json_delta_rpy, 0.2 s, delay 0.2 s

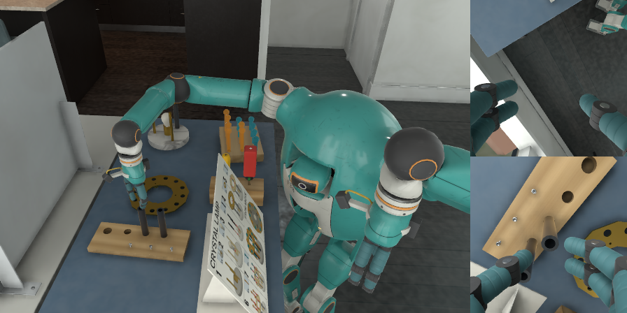R 549 -278 171, -1 -1 -100, -8 -100 1, 31, tips 0 -24 145, 12 23 147, -12 23 147. L 399 357 413, 1 0 -100, -96 -28 -1, 60, tips 0 39 145, 12 -38 146, -12 -38 146. Base. Camera 829 515 933, -50 -62 -60, -79 62 2

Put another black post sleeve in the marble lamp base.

{"right": {"position": {"x": 0.7, "y": -0.3, "z": -0.1}}}
